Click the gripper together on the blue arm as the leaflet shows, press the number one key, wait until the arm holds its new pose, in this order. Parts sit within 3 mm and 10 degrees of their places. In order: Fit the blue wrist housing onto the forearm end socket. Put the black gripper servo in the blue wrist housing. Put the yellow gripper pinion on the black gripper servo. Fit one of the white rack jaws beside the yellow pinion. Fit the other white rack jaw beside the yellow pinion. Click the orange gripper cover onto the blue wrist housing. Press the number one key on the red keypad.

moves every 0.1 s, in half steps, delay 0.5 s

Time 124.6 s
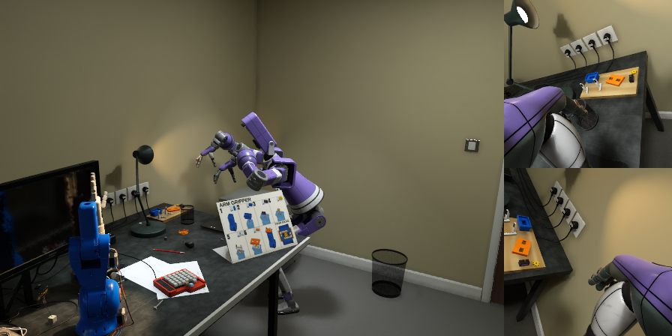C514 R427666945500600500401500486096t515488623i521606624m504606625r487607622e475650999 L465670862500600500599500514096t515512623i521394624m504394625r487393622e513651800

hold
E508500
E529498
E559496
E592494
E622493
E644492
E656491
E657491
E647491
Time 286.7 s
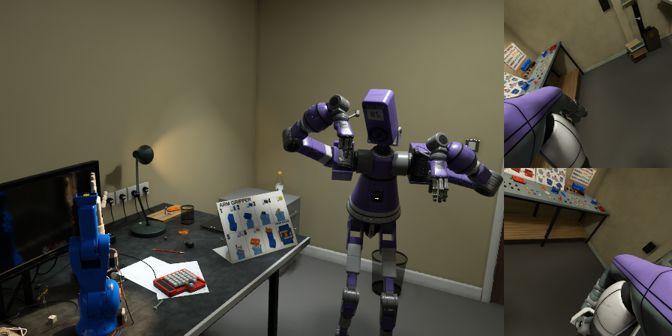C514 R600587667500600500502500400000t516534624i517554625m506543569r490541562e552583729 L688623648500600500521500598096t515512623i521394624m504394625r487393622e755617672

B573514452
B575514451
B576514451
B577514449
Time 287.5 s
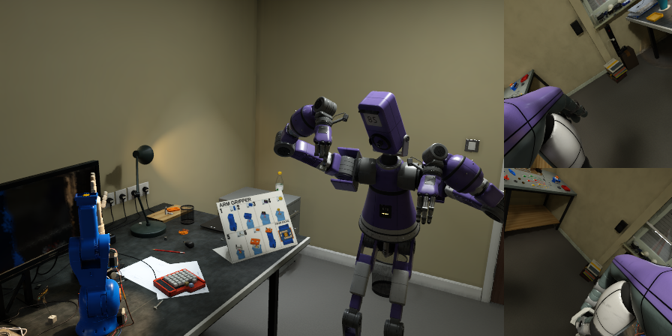C514 R571587629500600500476500403000t516534624i517554625m506543569r490541562e540583702 L651623588500600500546500589096t515512623i521394624m504394625r487393622e722617594

B579515448
B579515449
B579515448
B579514448
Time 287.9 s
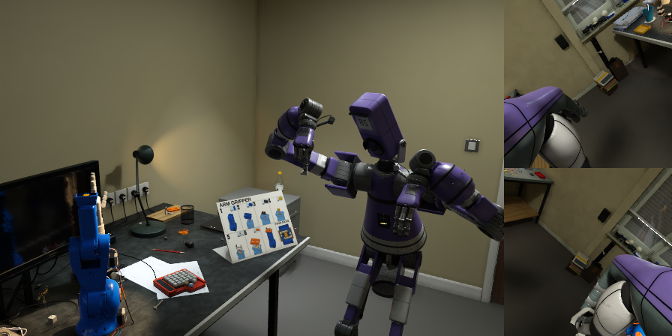C514 R551587611500600500462500408000t516534624i517554625m506543569r490541562e531583688 L623624560500600500559500581096t515512623i521394624m504394625r487393622e695617555

B578515449
B578515449
B577515450
B575514451
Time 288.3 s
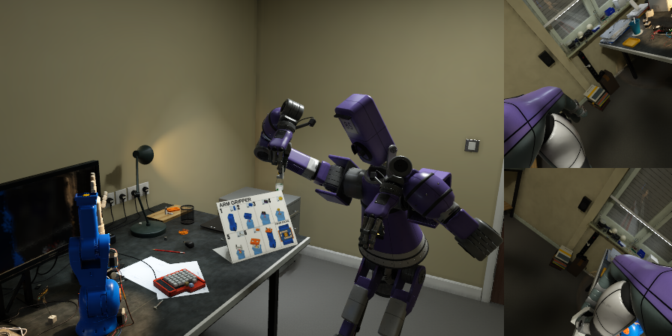C514 R527587598500600500448500414000t516534624i516555625m506543569r490541562e520583676 L592624536500600500570500571096t515512623i521394624m504394625r487393622e661617520

B575514451
B573514452
B571514454
B570514454
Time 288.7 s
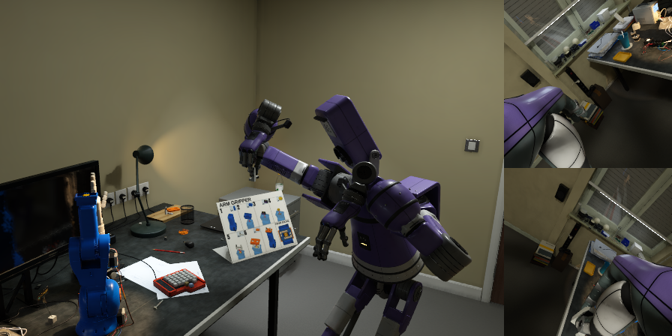C514 R503587587500600500436500423000t516534624i516555625m506543569r490541562e507583666 L557623517500600500580500560096t515512623i521394624m504394625r487393622e624617490

B568513456
B567513456
Rt499503499 B565512457
B562512459
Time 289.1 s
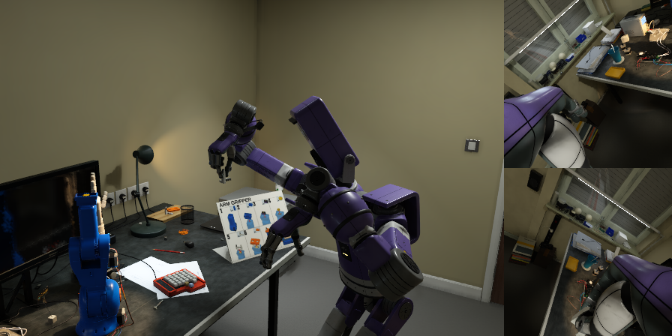C514 R478587581500600500426500433000t516534624i516555625m506543569r490541562e493583659 L522624503500600500587500548096t515512623i521394624m504394625r487393622e584617468

B559512461
B557512463
B555511464
B553511466
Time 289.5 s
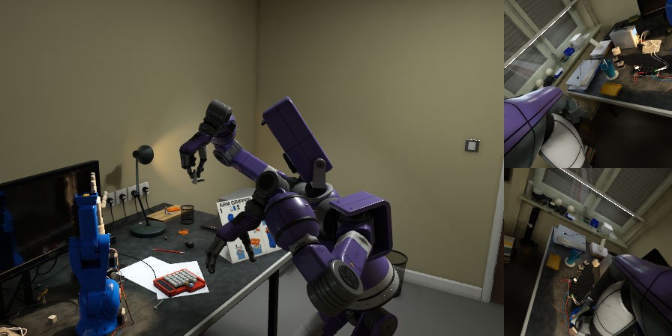C514 R455587578500600500418500443000t516534624i516555625m506543569r490541562e480583653 L488623495500600500593500537096t515512623i521394624m504394625r487393622e546617452

B549510468
B547510469
B543509471
B540508474
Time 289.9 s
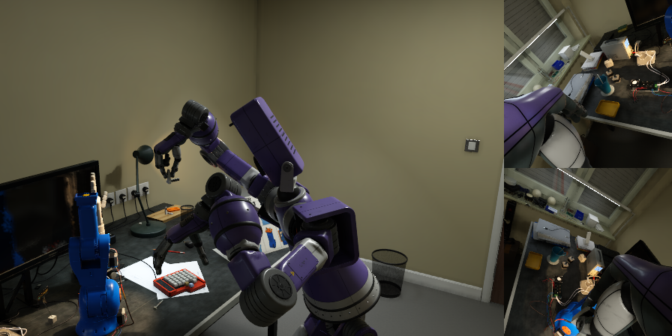C514 R434587578500600500412500452000t515534624i516555625m506543569r490541562e467583650 L458623492500600500597500526096t515512623i521394624m504394625r487393622e510617443

B537508476
B533507478
B530507480
B527506482
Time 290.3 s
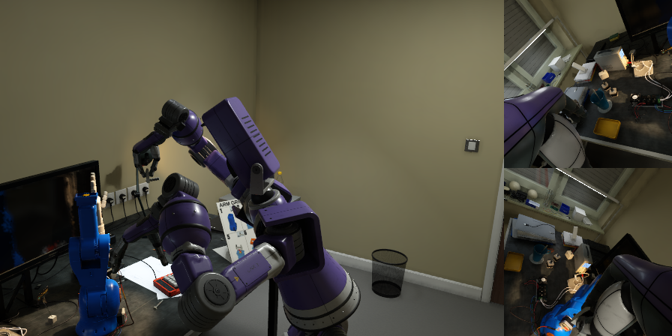C514 R417587580500600500408500461000t515534624i516555625m506543569r490541562e457583648 L432624492500600500599500516096t515512623i521394624m504394625r487393622e479617438

B524505484
B521504486
Rt501503500 B517504489
B513503491
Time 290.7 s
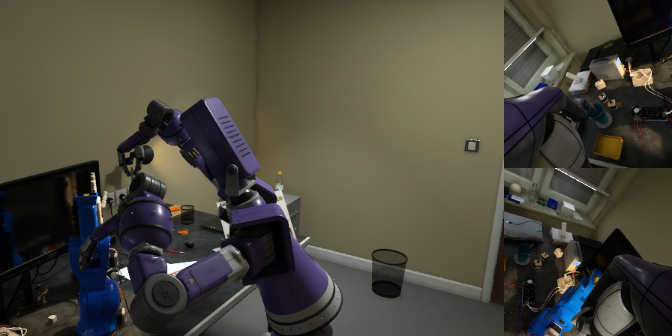C514 R404587583500600500405500468000t515534624i516555625m506543569r490541562e449583648 L413624494500600500600500509096t515512623i521394624m504394625r487393622e456617437

B510503494
B506502496
hold
hold
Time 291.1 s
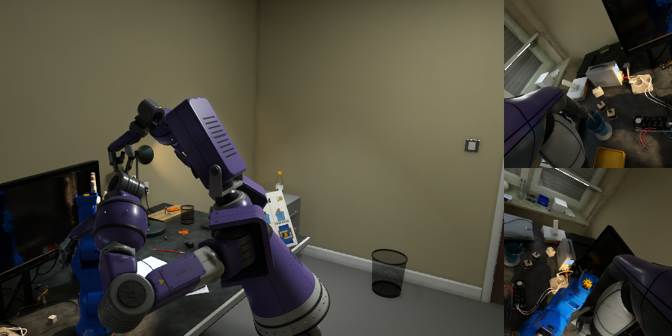C514 R396587585500600500404500472000t515534624i516555625m506543569r490541562e444583648 L401624496500600500600500505096t515512623i521394624m504394625r487393622e441617437

hold
R495500498
R482502495
R467506491
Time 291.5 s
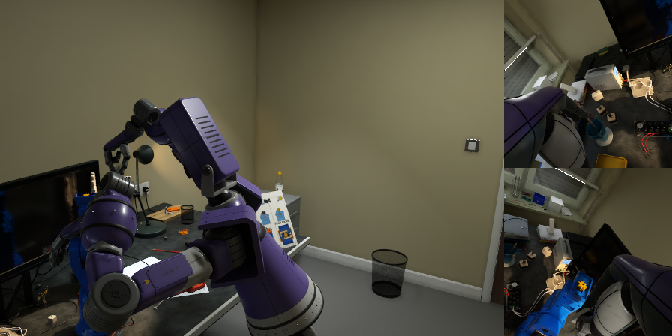C514 R392587586500600500403500474000t515534624i516555625m506543569r490541562e442583648 L396624497500600500600500503096t515512623i521394624m504394625r487393622e435617437

R452506487
R433508483502500499500
R417510478
R409512474
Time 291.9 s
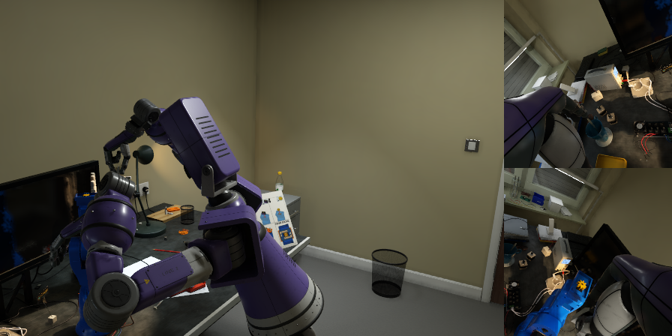C514 R393587586500600500403500474000t515534624i516555625m506543569r490541562e441583648 L396623497500600500600500502096t515512623i521394624m504394625r487393622e435617437

R409514474e461496454
R429522480
R450530488501502502500
R473530495
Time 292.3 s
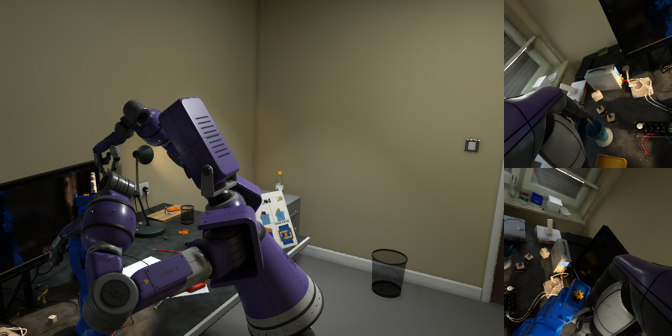C514 R383588583501600500403501474000t515534624i516555625m506543569r490541562e436582643 L396623497500600500600500502096t515512623i521394624m504394625r487393622e435617437

R488522497
hold
hold
hold
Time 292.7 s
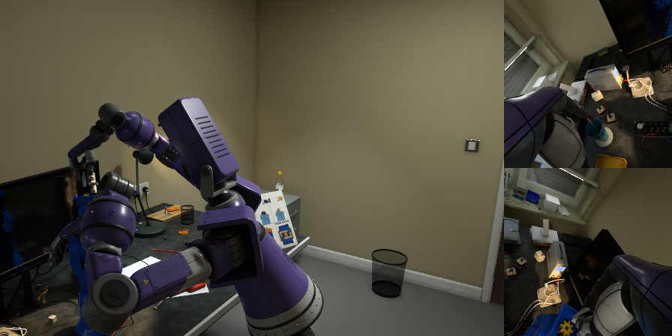C514 R365591578502600501403502474000t515534624i516555625m506543569r490541562e428582634 L395624497500600500600500502096t515512623i521394624m504394625r487393622e435617437

R500500500
hold
R497504499502500495500
R497506497503500488500
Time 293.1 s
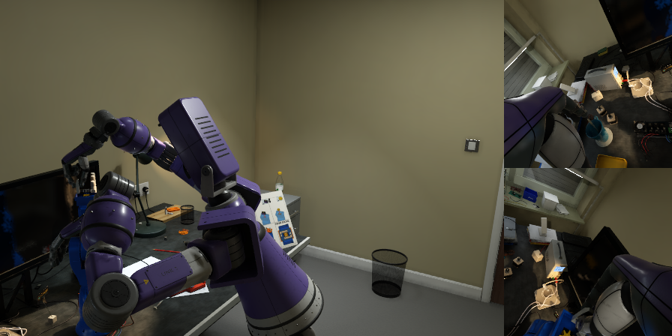C514 R362596577501600501403501475000t515534624i516555625m506543569r490541562e427584633 L396623497500600500600500502096t515512623i521394624m504394625r487393622e435617437

R494506496506500484500
R494506496505500487500
R497508497503498492500
R500508500
R499506503
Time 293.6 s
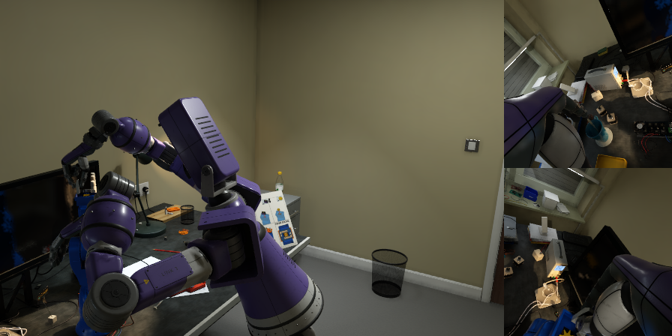C514 R362596577503600502403504475000t515534624i516555625m506543569r490541562e426584633 L396623497500600500600500502096t515512623i521394624m504394625r487393622e435617437

R495504504
R497502503500502504500
R503500501498502510500
R507500501495500513500
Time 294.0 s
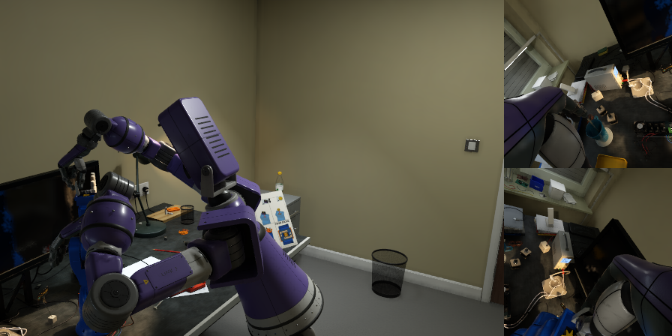C514 R361598577511599505404512474000t515534624i516555625m506543569r490541562e424583628 L396623497500600500600500502096t515512623i521394624m504394625r487393622e435617437

R506502504495500513500
R503504501
R502506499499500503500
hold
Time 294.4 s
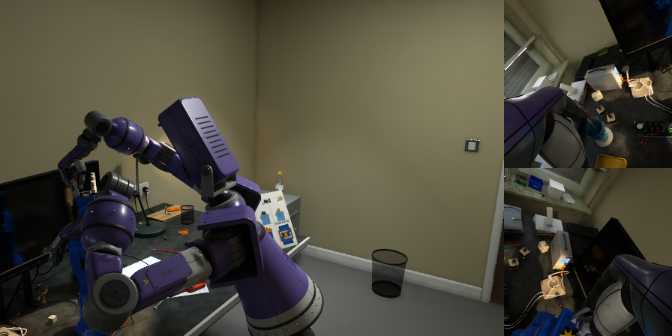C514 R361598577509599505404510475000t515534624i516555625m506543569r490541562e424584629 L396623497500600500600500502096t515512623i521394624m504394625r487393622e435617437

R500504500
hold
hold
hold
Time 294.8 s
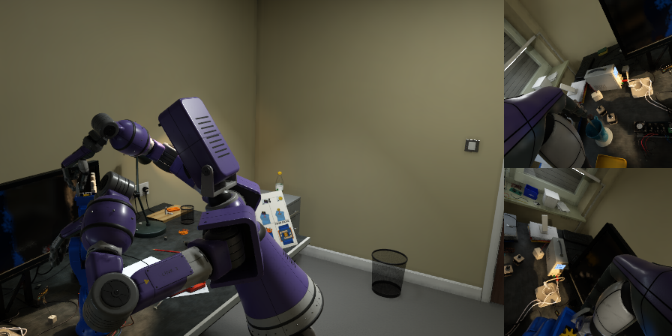C514 R361599577502600502403503475000t515534624i516555625m506543569r490541562e426586634 L396623497500600500600500502096t515512623i521394624m504394625r487393622e435617437

Rt500502500i500498500
Rt499500500i500499500
Rt500499500i500501500
Rt500498500i500502500
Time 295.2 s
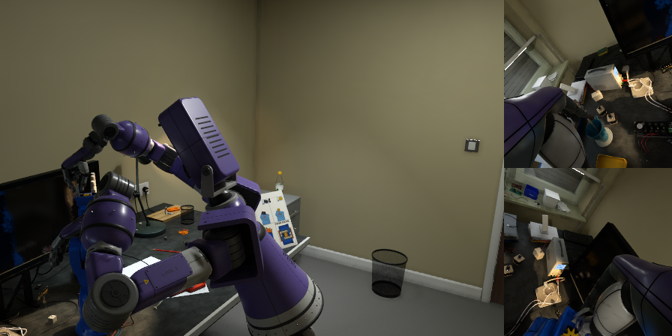C514 R361600577502600502403502475000t515534624i516555625m506543569r490541562e426586634 L396623497500600500600500502096t515512623i521394624m504394625r487393622e435617437

Rt501498500i500503500
Rt500497500i499503500
Rt500496500i499507500m500500502r500499502
Rt500497500r500499503
Rm500500502r500499503
Rm500500502r500500502
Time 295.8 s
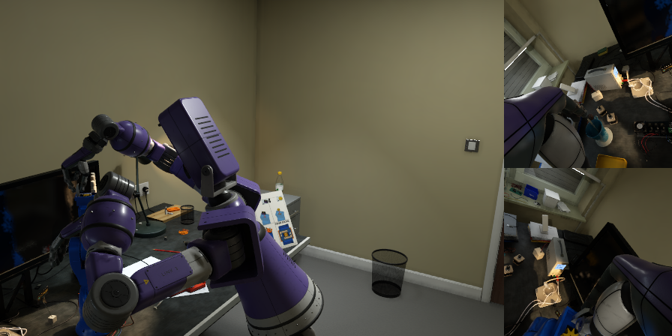C514 R361600577502600502403502475003t515533624i516557626m506543569r490541562e426586634 L396623497500600500600500502096t515512623i521394624m504394625r487393622e435617437

Rm500500502r500500502
Ri500501500m500500502
hold
Rm500500501
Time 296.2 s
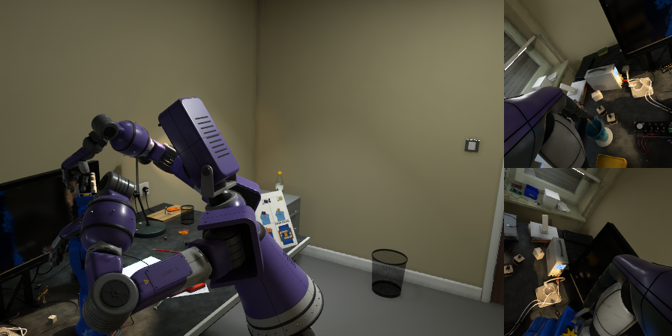C514 R361600577502600502403502475009t515529625i515563626m506543571r490540564e426586634 L396623497500600500600500502096t515512623i521394624m504394625r487393622e435617437

R500496500
R500488500
R502476499
R502462499e504476489
R516454501
R537450503
R561458507
